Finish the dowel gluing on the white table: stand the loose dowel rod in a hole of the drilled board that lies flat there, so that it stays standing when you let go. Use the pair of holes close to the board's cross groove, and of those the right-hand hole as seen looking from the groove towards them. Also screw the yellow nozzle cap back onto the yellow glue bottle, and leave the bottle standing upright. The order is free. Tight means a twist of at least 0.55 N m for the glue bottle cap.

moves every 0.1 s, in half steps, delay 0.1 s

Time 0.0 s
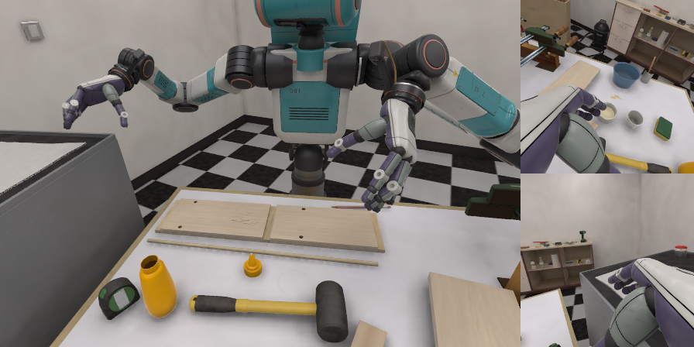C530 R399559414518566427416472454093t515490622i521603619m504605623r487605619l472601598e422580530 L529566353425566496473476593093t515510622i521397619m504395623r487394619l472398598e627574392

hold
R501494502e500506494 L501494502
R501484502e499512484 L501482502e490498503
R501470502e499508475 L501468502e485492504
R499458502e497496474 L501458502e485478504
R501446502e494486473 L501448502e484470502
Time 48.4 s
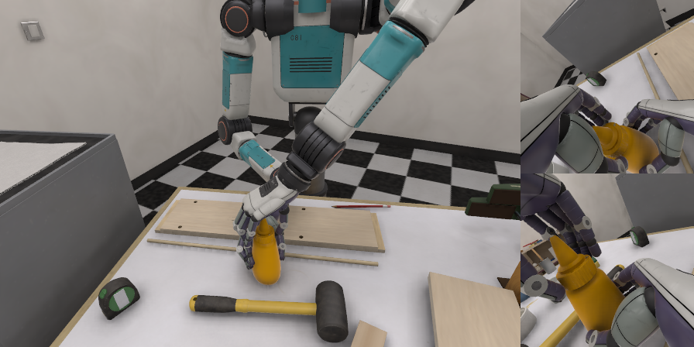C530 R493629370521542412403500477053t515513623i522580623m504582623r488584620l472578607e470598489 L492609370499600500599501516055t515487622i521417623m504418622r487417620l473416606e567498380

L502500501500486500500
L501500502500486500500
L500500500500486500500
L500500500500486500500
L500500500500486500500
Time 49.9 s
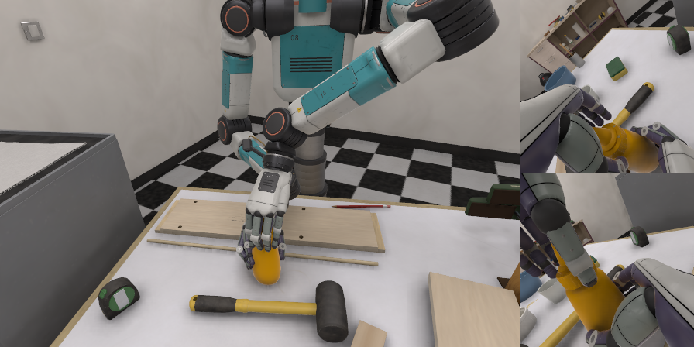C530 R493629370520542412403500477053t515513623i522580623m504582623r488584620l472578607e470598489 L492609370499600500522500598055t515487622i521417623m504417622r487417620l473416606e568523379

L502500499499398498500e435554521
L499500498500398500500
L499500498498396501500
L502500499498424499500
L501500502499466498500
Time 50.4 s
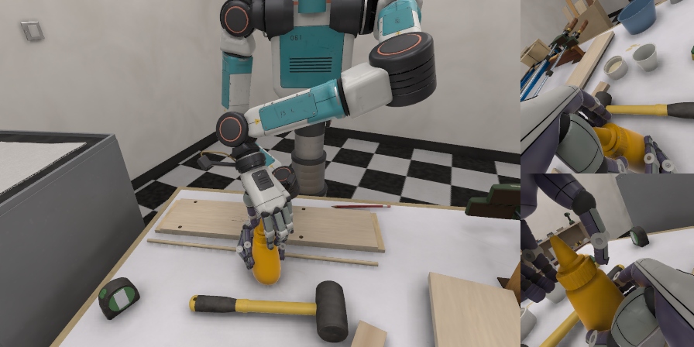C530 R493629370520542412403500477053t515513623i522580623m504582623r488584620l472578607e470598489 L493609369499600500433499575055t515487622i521417623m504417622r487417620l473416606e553537385

hold
L500500500t500499500i500502500
Lt500496500i500506500m500503500r500504500l500503501
Lt500495500i500507500m500504500r500505500l500505501
Li500506500m500504500r500505500
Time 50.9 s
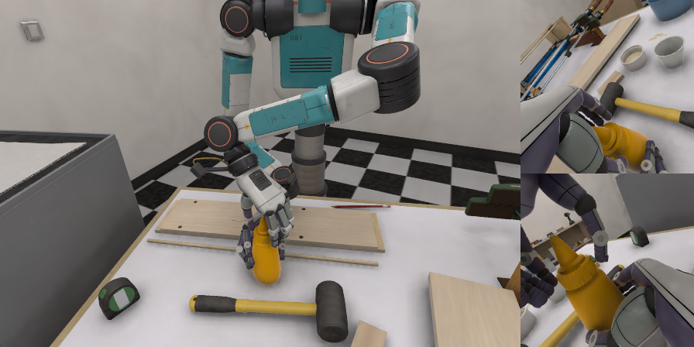C530 R493629370521542412403500477053t515513623i522580623m504582623r488584620l472578607e470598489 L493609369500600500428500569051t515485622i521421623m504419623r487419620l472417606e552537386

Li500505500m500504500r500505500l500504501
Li500504500m500504500r500505500l500501500
Lt500499500i500504500m500504500r500506500l500502500
Lt500497500i500503500m500504500r500506500l500505501
Lt500496500i500503500m500504500r500506500l500505501
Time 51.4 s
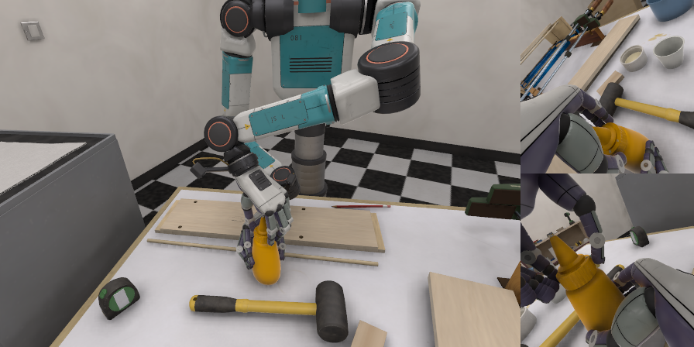C530 R493629370520542412403500477053t515513623i522580623m504582623r488584620l472578607e470598489 L493609369500600500428500569041t515482622i521428623m504425622r487427620l473422607e552537385

Lt500499500i500499500m500504500r500506500l500507501
Lm500504500r500506500
Rt502542485i498482498r500493499 Lt500497499i500501500m500499500r500501500l500504500
Lt502479495i499510499m500503499
Lt504465487i499518496m500508497
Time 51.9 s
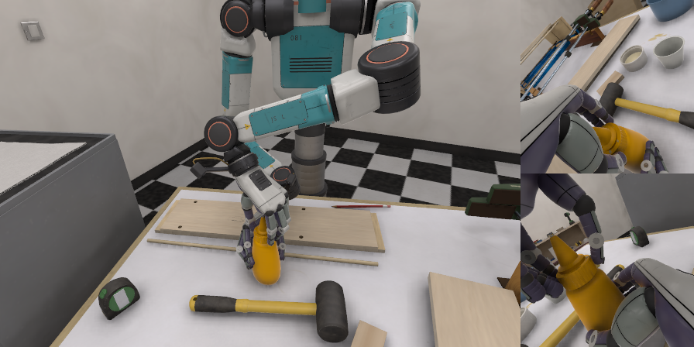C530 R493629370520542412403500477053t515513623i521580623m504582623r488584620l472578607e470598489 L493609369500600500428500569039t515482622i521428623m504428623r487434620l472431608e552537385

Lt505458482i499522494m500512496
Lt504461483i499523494m500513496
Lt504461483i499525493m501515496r500501500l500502500
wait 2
L502500499500508500500
L500500500500544500500
